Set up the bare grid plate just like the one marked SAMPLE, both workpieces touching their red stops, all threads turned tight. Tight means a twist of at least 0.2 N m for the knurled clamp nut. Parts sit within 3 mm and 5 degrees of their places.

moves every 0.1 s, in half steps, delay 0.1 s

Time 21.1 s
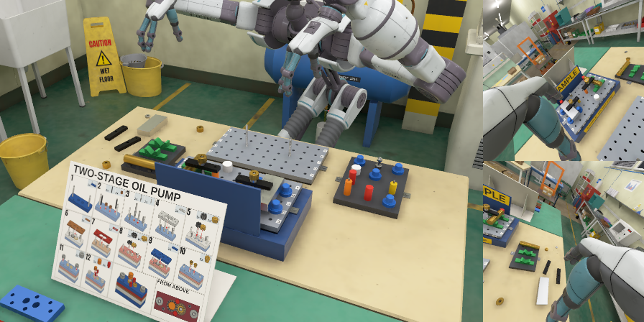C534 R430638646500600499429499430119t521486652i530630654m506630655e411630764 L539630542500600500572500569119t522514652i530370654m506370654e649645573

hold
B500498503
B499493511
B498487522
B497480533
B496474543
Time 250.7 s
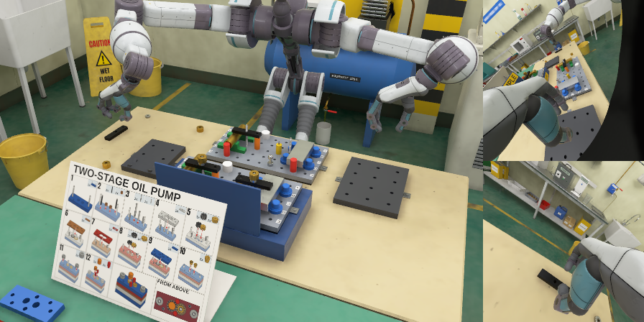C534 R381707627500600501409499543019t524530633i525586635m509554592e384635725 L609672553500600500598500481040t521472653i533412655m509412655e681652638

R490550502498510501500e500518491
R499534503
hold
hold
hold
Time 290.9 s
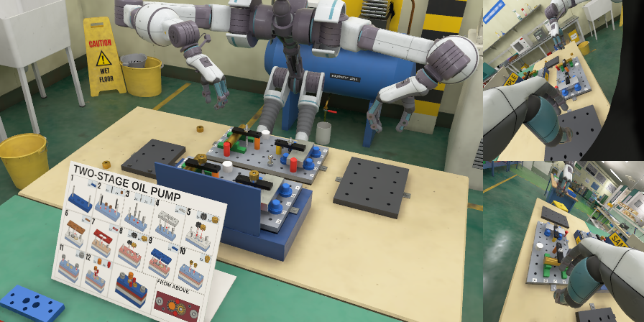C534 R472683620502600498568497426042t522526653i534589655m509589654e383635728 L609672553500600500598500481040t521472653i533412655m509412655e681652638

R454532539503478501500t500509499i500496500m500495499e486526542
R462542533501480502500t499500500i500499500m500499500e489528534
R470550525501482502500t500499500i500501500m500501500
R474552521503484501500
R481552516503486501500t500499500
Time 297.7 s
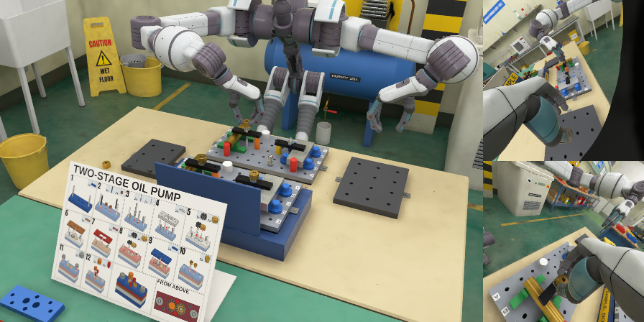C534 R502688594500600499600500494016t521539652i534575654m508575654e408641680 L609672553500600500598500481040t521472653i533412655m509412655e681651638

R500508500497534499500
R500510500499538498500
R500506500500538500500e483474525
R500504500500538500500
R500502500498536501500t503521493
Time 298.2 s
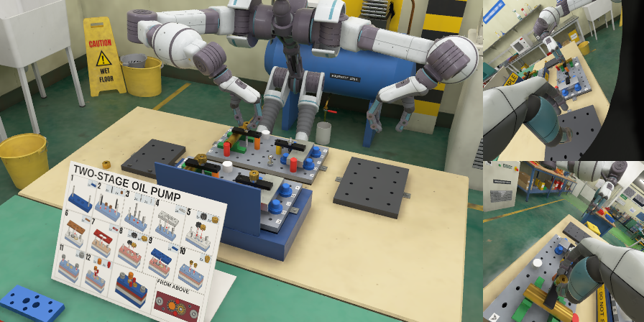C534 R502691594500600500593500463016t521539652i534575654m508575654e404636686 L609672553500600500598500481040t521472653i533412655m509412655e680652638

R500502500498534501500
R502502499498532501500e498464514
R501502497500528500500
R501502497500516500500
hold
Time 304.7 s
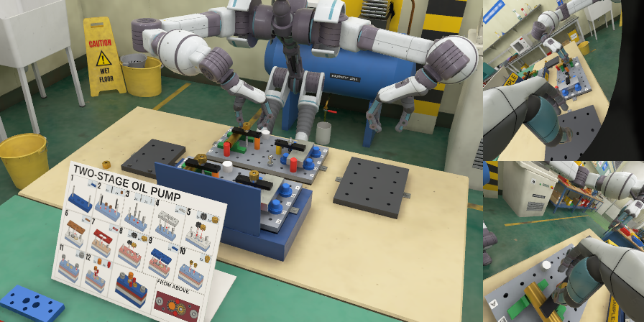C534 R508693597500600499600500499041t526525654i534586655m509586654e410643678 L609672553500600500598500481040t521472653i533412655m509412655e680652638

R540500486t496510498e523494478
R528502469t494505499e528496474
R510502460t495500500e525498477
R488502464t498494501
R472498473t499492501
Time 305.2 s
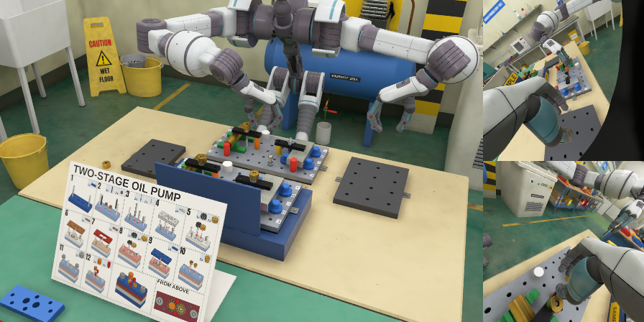C534 R515693593500600500600500500028t522538652i534586655m509586654e415642673 L610672553500600500598500481040t521472653i533412655m509412655e681652638

R464500493t500493501
R462502509t501493501
R472502524t502493501
R486500531t504493501e476492524
R501500535t507496501
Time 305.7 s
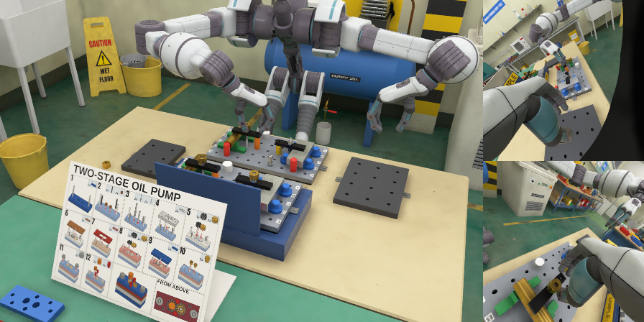C534 R507693591500600499600500500036t516530653i534586655m509586654e413644675 L609672552500600500598500481040t521472653i533412655m509412655e681651638

R513498532t508501501
R523500527t508505500
R530500517t505509500
R537500503t502512499
R538500487t499513499
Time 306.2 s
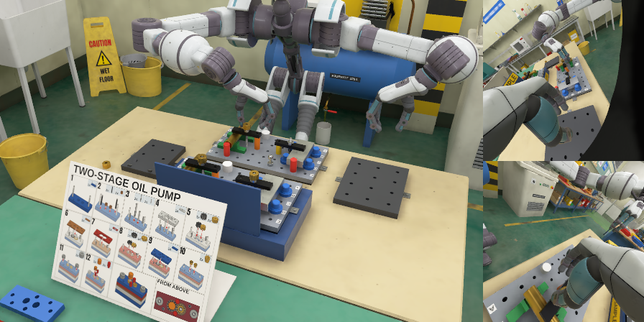C534 R510693598500600499600500499045t526521654i534586655m509586654e410643678 L609672553500600500598500481040t521472653i533412655m509412655e680651638

R529500471t496511499e528494474
R512500459t493507499
R489500461t493501499
R471502471499500498500t495498500
R463502491t497496500
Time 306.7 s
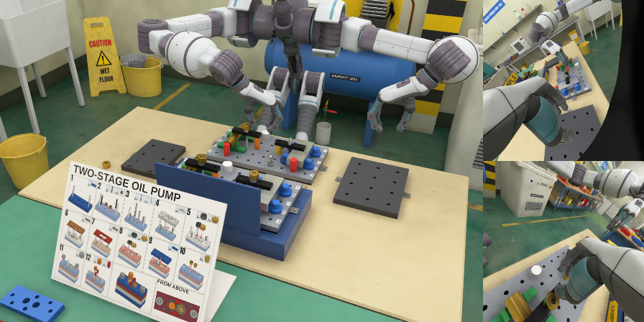C534 R515693591500600500600500500030t523536653i534586655m509586654e416643672 L610672553500600500598500481040t521472653i533412655m509412655e681652638

R463502511t498495501e477498522
R474500525t500495501
R487498533t503494501
R501500535t506496501
R511500533t510500500
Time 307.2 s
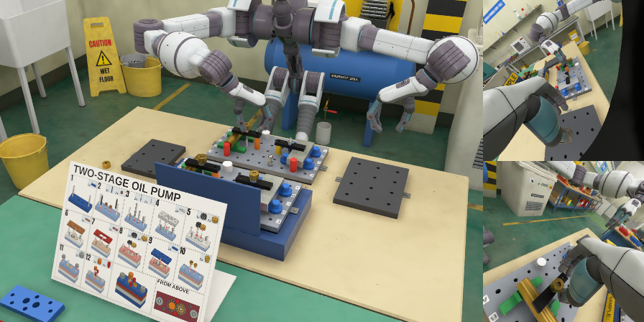C534 R507693593501600499600499499038t513528653i534586655m509586654e411643677 L609672552500600500598500481040t521472653i533412655m509412655e681651638

R523500527t511505500
R533500518t509509499
R539500504t505512499
R541500488t501513498e526492475
R530500470t497511499
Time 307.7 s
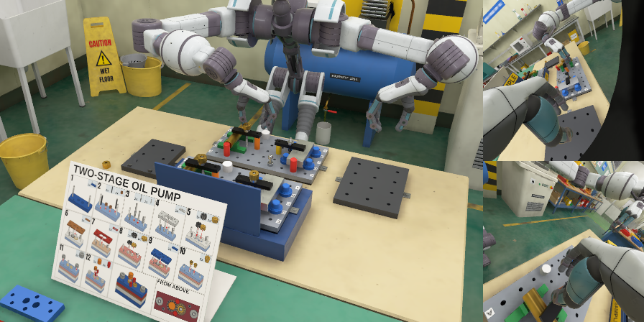C534 R511693598500600499600500499042t528524654i534586655m509586654e411643677 L609672553500600500598500481040t521472653i533412655m509412655e680651638

R512500459t494507499
R489502461t494502500
R469502472t495499500
R463500491t497496501e489502510
R463500511t498492501e477498522
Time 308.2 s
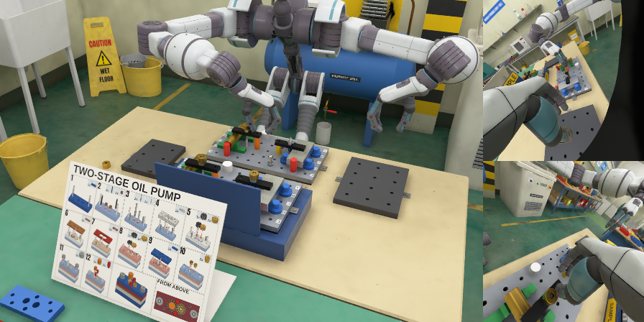C534 R514693590501600499600499499028t523538652i534586655m509586654e416644672 L610672553500600500598500481040t521472653i533412655m509412655e681652638

R472500524t500491502e474496525
R483500530t503491501
R494500525t507494501
R500500515t509498501
Rt508502500
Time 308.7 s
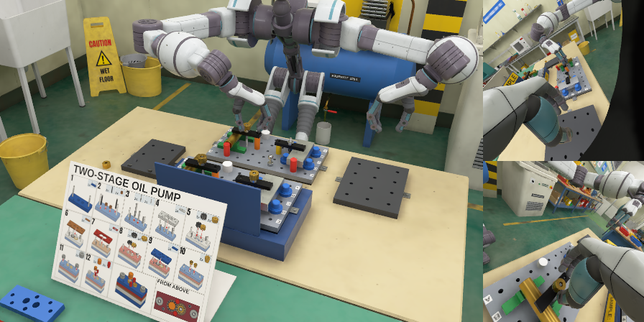C534 R506693593501600499600499499041t516525653i534586655m509586654e411644677 L609672553500600500598500481040t521472653i533412655m509412655e680652638

Rt506504500
Rt505507500
Rt504508500
Rt504509499
Rt503510499
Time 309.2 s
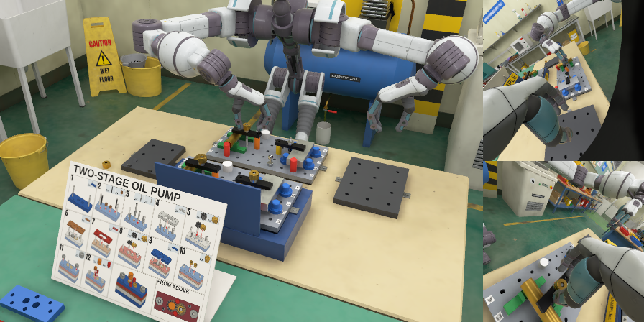C534 R506693594501600499600499499042t522523654i534586655m509586654e410644677 L609672553500600500598500481040t521472653i533412655m509412655e680652638

Rt502511499
Rt502512498
R510500507t501512498
R514500516t501513498
R522502523t501514498
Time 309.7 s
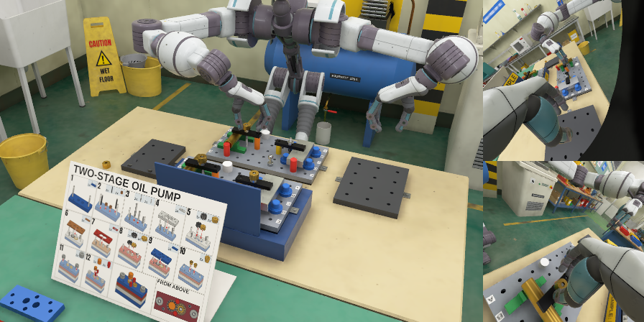C534 R506693594500600499600500499041t522525654i534586655m509586654e410643678 L609672553500600500598500481040t521472653i533412655m509412655e680652638

R530500521t502516497
R539500513t501517497
R543500498t498518497e518490483
R540500481t495512497
R524500467t496504499
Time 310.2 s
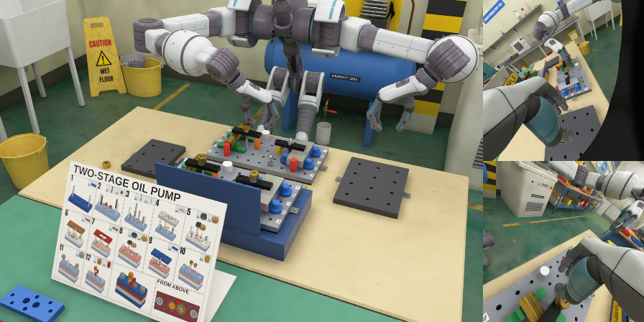C534 R514694597500600499600500499026t524540652i534586655m509586654e411643677 L610672553500600500598500481040t521472653i533412655m509412655e681652638

R504502461t498492501
R480500467t499489502
R468500479t499490502
R463500497t500494501
R465502514t501493502e477496522
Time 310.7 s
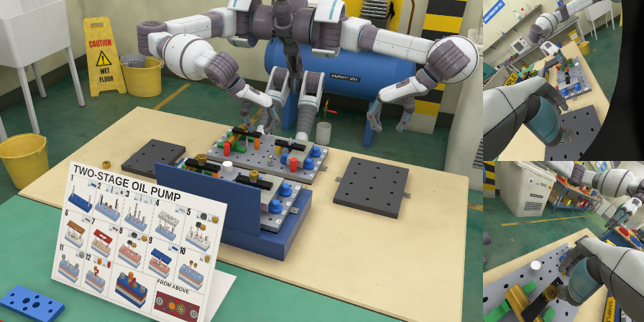C534 R511694589501600499600499499032t520534652i534586655m509586654e416644672 L609672553500600500598500481040t521472653i533412655m509412655e681652638

R475500527t502495501
R488500530t505494501
R498500523t508496501
Rt512499501
Rt510504500
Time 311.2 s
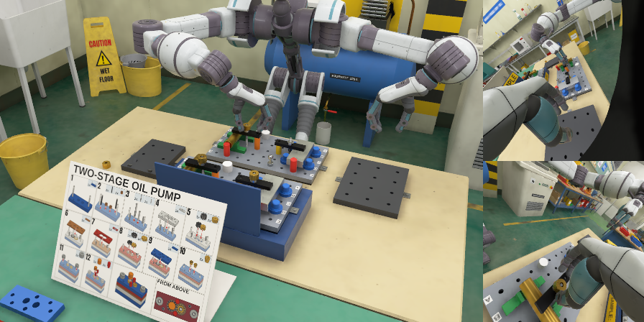C534 R507694593501600499600499500043t518523654i534586655m509586654e411644677 L609672553500600500598500481040t521472653i533412655m509412655e680652638

Rt508506500
R500500504t502505499i500497500m500498500
R493498503t498505499i500495500m500495500
R487496501i500495500
R483496501t498502500i500495500m500495500
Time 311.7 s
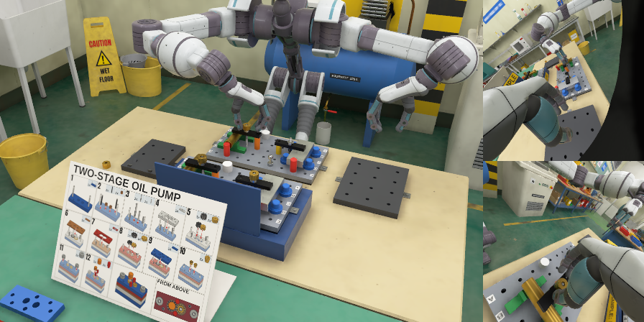C534 R506694594501600499600499499038t523525653i534582655m509583654e410644678 L609672553500600500598500481040t521472653i533412655m509412655e681652638

R485498500i500495500m500495500
R491500500500502500500i500495500m500495500
R497500499500504500500i500495500m500495500
R500500500500506500500i500495500m500495500
R500500500500506500500i500494500m500495500
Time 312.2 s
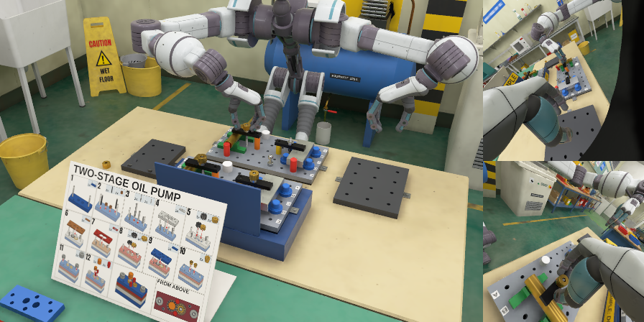C534 R503693594501600499600499497029t521526654i534575655m509576654e409644679 L609672553500600500598500481040t521472653i533412655m509412655e681652638

R498500501500504500500i500499500m500495500
R497500499500516500500t500506499i499498499m500499499e492486511
R497500499501546502500t501515498i498494498m499496498
R498500501500572500500t502525494i498488496m499491495e468448546
R498498501497578499500t503531490i497483493m499486493
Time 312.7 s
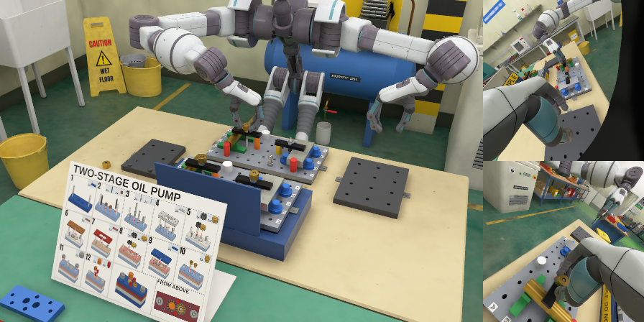C534 R503693594500600500597500474017t522535652i534572655m509572654e406641682 L609672553500600500598500481040t521472653i533412655m509412655e681652638

R498498501497572499500
R498498501498568501500t504528491i496482494m498484493
R498498501498566501500t505528491i496483494e505428520
R498498501498566501500
R498498501498566501500e505478502
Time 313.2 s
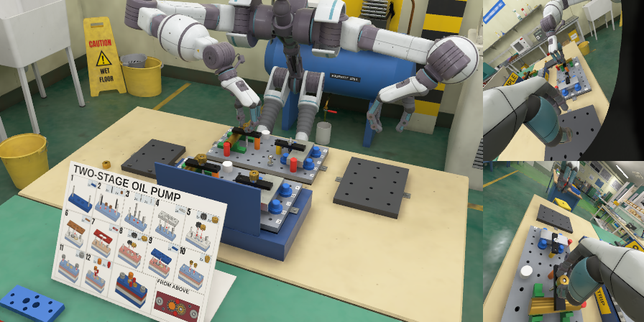C534 R503693594500600500563500422014t519537652i534570655m508572654e403625691 L609672553500600500598500481040t521472653i533412655m509412655e681652638

R498500501498566501500e503510492
R497500499498570501500t508528490m500483492
R498498501499578503500
R498498501499586503500
R500498500499594503500t510528490i496483493e564466444
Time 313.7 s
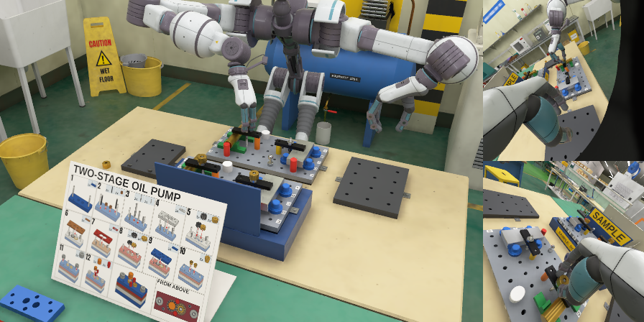C534 R503693594500600499512499401014t517537652i534570655m509572655e407621688 L609672553500600500598500481040t521472653i533412655m509412655e680652638

R500498500499604503500e583458432
R500498500500610504500
R500498500502608504500t514529490m498482491e598480426
R501498502502574504500
hold
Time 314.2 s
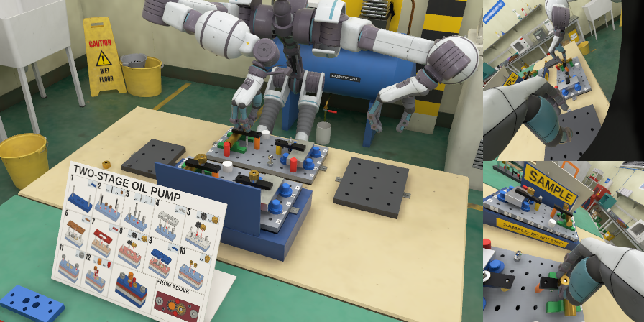C534 R503693594501600499429500429013t516537652i534567654m509573655e425615672 L610672553500600500598500481040t521472653i533412655m509412655e681652638

R498498505502508504500t515528490i496487494
hold
R499498503
R499498503t512522494i497488495m500484492
R500498504500500500500t505509498i499495498m501494497
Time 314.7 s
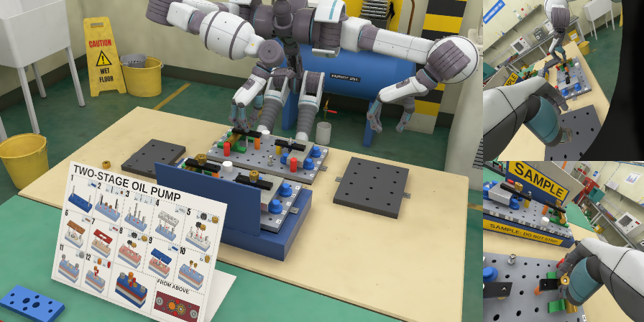C534 R503693594499600500421499439013t517537652i534568654m507573655e429614669 L609672553500600500598500481040t521472653i533412655m509412655e681651638

R500498504500498500500t500499500i500501500m501500500
R500500504502498499500m500501500
R500500504502496499500t500499500i499500500
Ri499500500m499500500
R502500504500490500500t500498499i500501499m500502499
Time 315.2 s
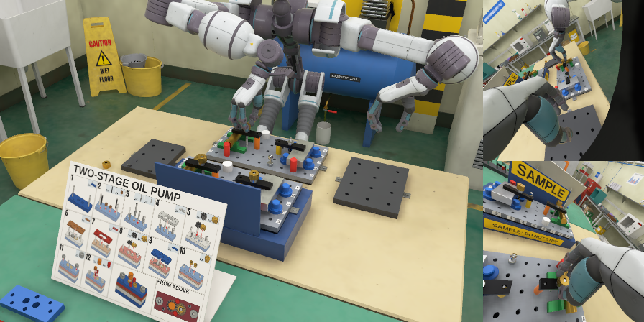C534 R503693594499600500422499437017t516535652i535570655m507575656e429614669 L609672553500600500598500481040t521472653i533412655m509412655e681651638

R501500502500456500500t502494500i500508499m500508499e466500527
R501502502502418499500t503494501i500514500m501510499
R497500504502398499500t504497502i499513500m502507500e413518569
R497500504501394497500t503500501i499505500m502502500
R498498501500400496500t502502500m501499500e425532566
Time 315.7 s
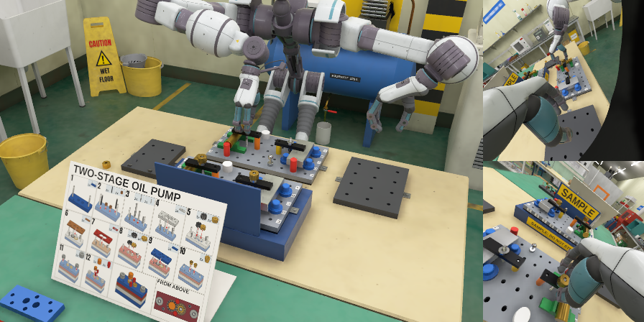C534 R503693594498600500469499405035t520529653i534585654m508585655e418616678 L609672553500600500598500481040t521472653i533412655m509412655e681652638

R500500500500410496500t501503500e443514557
R500500500500418496500
R502498499498424496500e466524531
R500500500500430496500
R499500498500434496500
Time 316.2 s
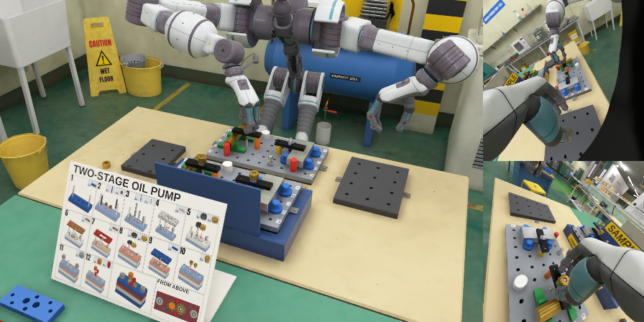C534 R503693594498600499538500407031t521533653i534583654m509584655e405621690 L609672553500600500598500481040t521472653i533412655m509412655e681652638

R499500498500454496500
hold
hold
hold
Rt500502500i500499500m500497500
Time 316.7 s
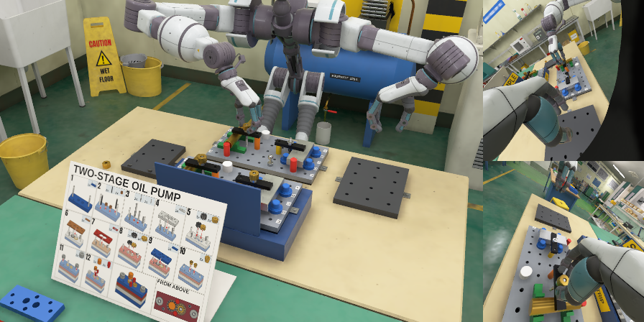C534 R503693594500600499565499424031t521533653i534583654m509584655e402627691 L609672553500600500598500481040t521472653i533412655m509412655e680652638

Rt500504500i500496500m500495500
Rt500504500m500495500
Rt500504500i500496500m500495500
Rt500499500i500496500m500495500
Rm500495500
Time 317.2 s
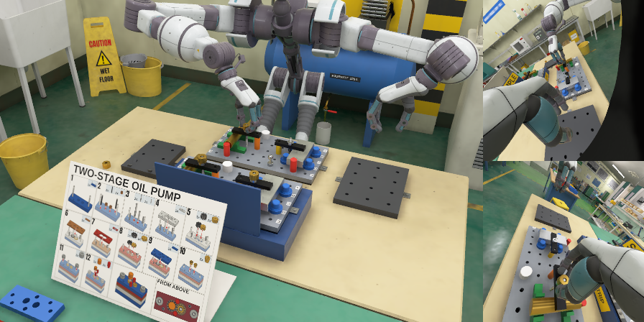C534 R503693594500600499565499424022t521536653i534579654m509577655e402628691 L609672553500600500598500481040t521472653i533412655m509412655e680652638

Ri500496501m500495500
Ri500496500m500500499
Ri500495500
Ri500494500
Rt500504500i500499500m500499500
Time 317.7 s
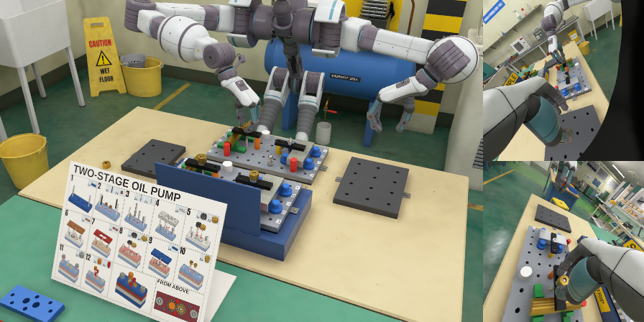C534 R503693594500600499565499424020t521534653i534573655m509575654e402628691 L609672553500600500598500481040t521472653i533412655m509412655e681652638

Rt501515496i498494497m500493497
Rt502525492i497489495m500489495
Rt502522493i498489496
R500498500500508500500m499490496e504486500
R500500500501534502500e505474502
R500500500501556502500e503496496
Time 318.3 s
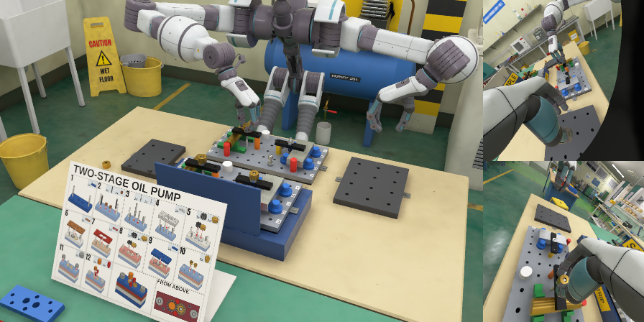C534 R503693594500600499564499423015t521538653i534572654m509574654e402627691 L609672553500600500598500481040t521472653i533412655m509412655e680652638

R500498500498566501500e508514485
R499500498498574501500t506523493i498489496m500488495
R499500498499580503500t509526491i497489495m499485493
R499498498499586503500t510529490i497488495m499483493e551464454
R499498498499596503500m498483492
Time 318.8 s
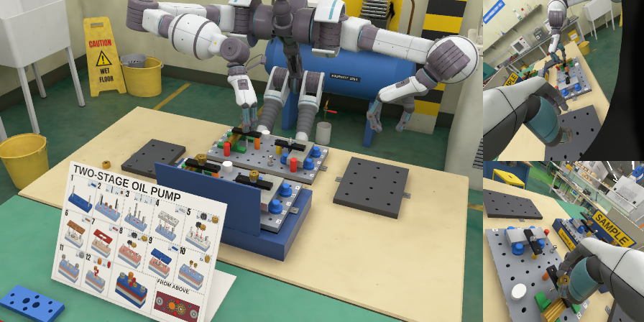C534 R503693594500600499509499400014t516538652i534570654m509575654e406625687 L609672553500600500598500481040t521472653i533412655m509412655e681652638

R497498499499606503500t513529489e584462430
R498498501501612502500
R498498501502604504500t517529490e591478431
R494498501502566504500
Rt514527490i497491496m500479490
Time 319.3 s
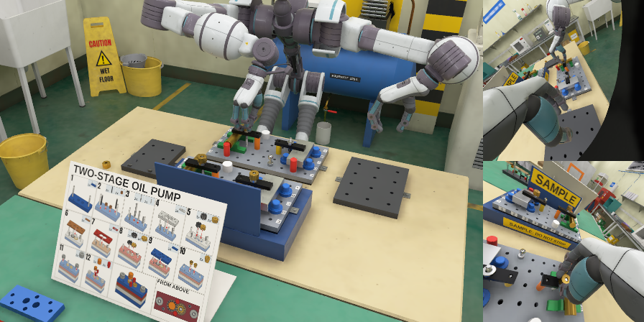C534 R504694594501600499428500431012t515540651i534567653m508578655e425619670 L610672552500600500598500481040t521472653i533412655m509412655e681652638

Rt508528490i497491497m500476490
R494498507501502502500
hold
Rt502529489i498490496m497477489
Rt501521493i499493497m497484493
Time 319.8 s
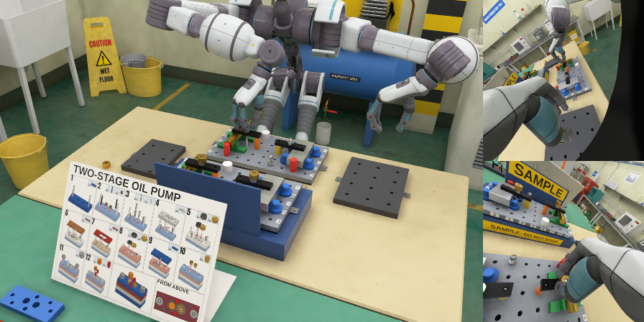C534 R504693593499600499420498440011t525540653i533567653m511576656e429618668 L609672552500600500598500481040t521472653i533412655m509412655e680652638

R496500506502498499500t500506498i499498499m499495498
R496500506502496499500t500500499i499501500m500501500
R496500506502496499500t500499500i499501500
R496500506502494499500i500501500m500501500
R498500505502494499500t499500500m500501500
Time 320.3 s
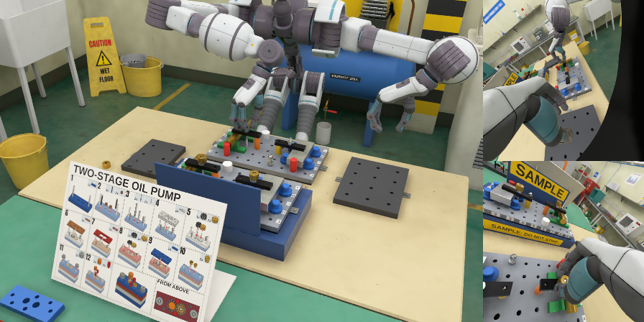C534 R503693594499600499421498438017t526537653i534570654m511578656e428618668 L609672553500600500598500481040t521472653i533412655m509412655e680652638

R500502504502484499500t499498500i499502500m500503500
R500502504502448499500t498494499i500509499m500506499
R499502503502412499500t497492500i500513499m499505499e423514558
R497502504501394497500t497496500i500513500e411516575
R500502504500394496500t498500501i500505501m499501500
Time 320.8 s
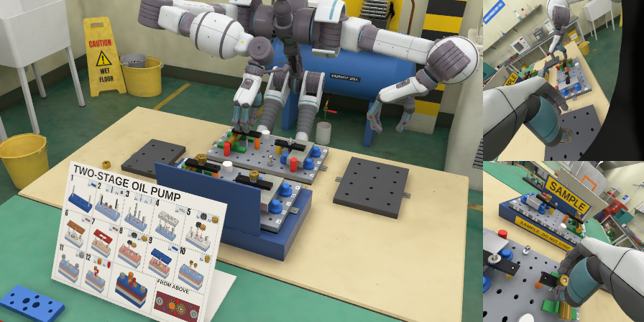C534 R503693594497600500455499411032t523531653i534581653m510584655e420619674 L609672553500600500598500481040t521472653i533412655m509412655e680652638

R502502504500402496500t499503501m499500500e429526566
R502500499500410496500e445514557
R502498499500418496500i500499500
R501500502500424496500e466526531
R500500500500430496500
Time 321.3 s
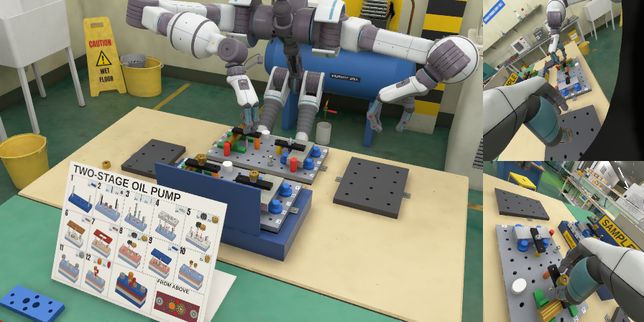C534 R503693595497600500534501406031t522533654i534584654m509584655e405624689 L609672553500600500598500481040t521472653i533412655m509412655e681652638

R499498498500436496500
R502500499499458494500
hold
R502500499499496498500
hold
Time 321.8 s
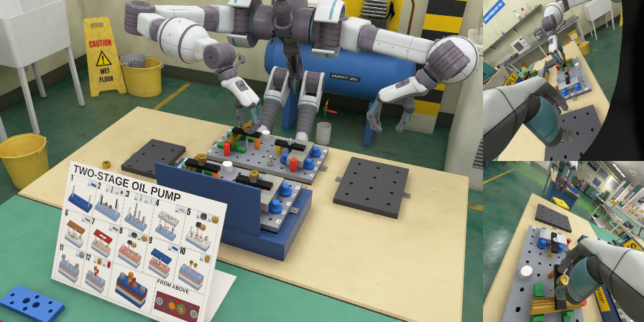C534 R503694594500600499565499424031t522533654i534583654m509584655e402630691 L609672553500600500598500481040t521472653i533412655m509412655e681652638

Rt499503499i500499500m500497499
Rt499506499i500496500m500494499
hold
Rt500499500i500496500m500496500
Ri500496500m500496500
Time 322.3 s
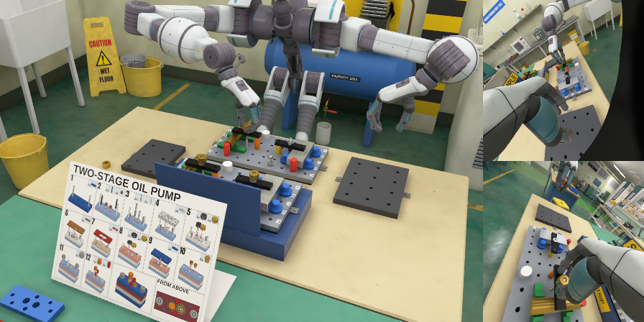C534 R503693594500600499566499424023t521536653i534580654m509578654e402630691 L609672553500600500598500481040t521472653i533412655m509412655e681652638

Ri500496500m500496500
Ri500496500m500496500
Ri500496500m500499500
Ri500495500m500501500
Ri500495500
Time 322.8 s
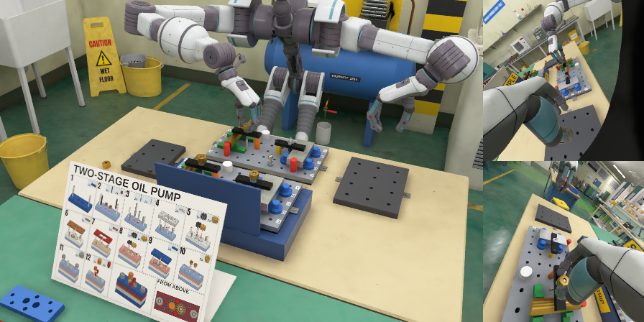C534 R503693594500600499566499425020t521534653i534574655m509575654e402630691 L609672553500600500598500481040t521472653i533412655m509412655e681652638

Ri500497500
Rt501511497i499496498m499495498
Rt502519495i498492497m499491497
Rt501515497i498494498m500493498
R500498500500504500500t501517496i498492497m500493497
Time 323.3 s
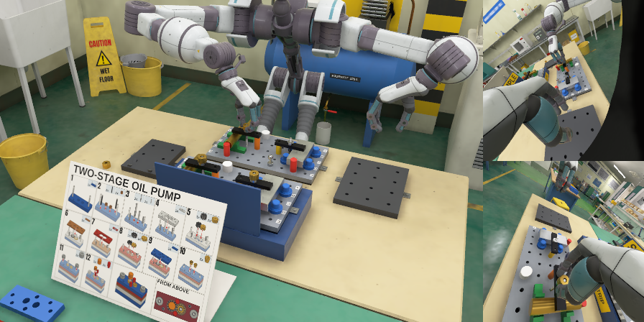C534 R503693594500600499566499425016t522537652i534572654m509574654e402630691 L609672553500600500598500481040t521472653i533412655m509412655e681652638

R500500500500528500500t502519494i498490496m500492496
R500500500500552500500t502521494i498489496m499491496e504490498
R500500500500566500500i498490496e505522487
R499500498499576503500m499489495e509558472 Le500502500
R499500498499586503500t509524492i498490496m499486494e525552455
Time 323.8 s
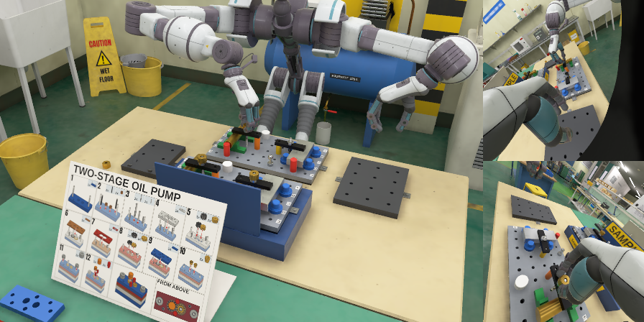C534 R504693595500600499533499406015t516538652i533570654m509576654e402631690 L610672553500600500598500481040t521472653i533412655m509412655e681652638

R499500498499596503500t511528490i498489495m499483492
R496500497499602503500t511529490m499481492
R495498498499594503500m499481491e567478436
R493496499499558503500t513528490i497493497m498479490
hold
